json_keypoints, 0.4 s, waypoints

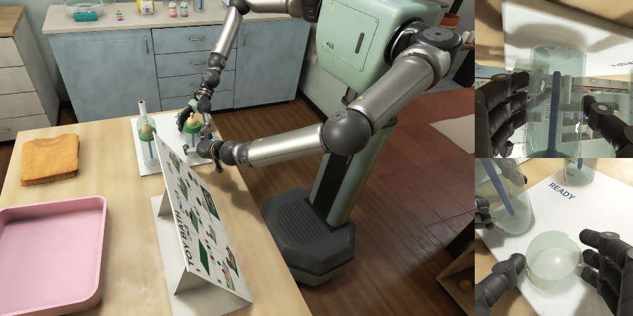R 571 -240 847, 60 55 -58, 67 -74 1, 58, tips 0 -39 145, 23 35 146, 0 37 146, -23 36 146. L 591 -133 869, 19 -88 -44, 98 22 -1, 53, tips 0 37 145, 23 -32 146, 0 -34 146, -23 -33 146. Base. Camera 867 671 1569, -37 -64 -67, -89 45 6
{"right": {"points": [498.7, -305.5, 916.1, 544.8, -210.8, 846.5, 597.7, -268.7, 846.9], "thumb": [0.0, -39.1, 145.0], "index": [23.0, 34.6, 146.5], "middle": [0.0, 37.1, 146.5], "ring": [-23.0, 36.0, 146.5]}, "left": {"points": [567.9, -27.6, 921.5, 626.7, -124.7, 868.4, 555.9, -140.7, 868.7], "thumb": [0.0, 36.6, 144.5], "index": [23.0, -31.6, 146.3], "middle": [0.0, -33.7, 146.4], "ring": [-23.0, -32.5, 146.4]}, "base": [0.0, 0.0, 0.000]}

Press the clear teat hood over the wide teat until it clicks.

{"right": {"points": [499.8, -303.9, 913.3, 551.8, -215.9, 843.5, 592.7, -260.8, 843.8], "thumb": [0.0, -4.5, 134.2], "index": [23.0, 18.0, 143.3], "middle": [0.0, 17.5, 142.7], "ring": [-23.0, 19.0, 143.7]}, "left": {"points": [568.0, -27.4, 921.2, 619.5, -126.2, 868.3, 563.2, -138.9, 868.6], "thumb": [0.0, 0.7, 131.7], "index": [23.0, -12.3, 141.7], "middle": [0.0, -13.3, 141.7], "ring": [-23.0, -10.9, 140.7]}, "base": [0.1, -0.1, 0.000]}
